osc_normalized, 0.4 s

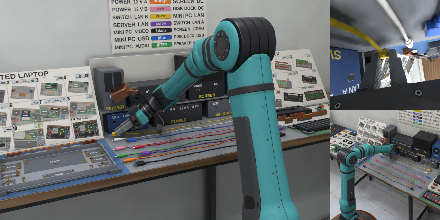R 777 127 28, 26 79 -56, -96 27 -7, 14. Camera -426 499 415, 88 -42 -24, -44 -90 -4

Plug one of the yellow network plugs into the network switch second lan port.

[-0.253, -0.012, 0.296, 0.017, 0.017, -0.411, 1.00]
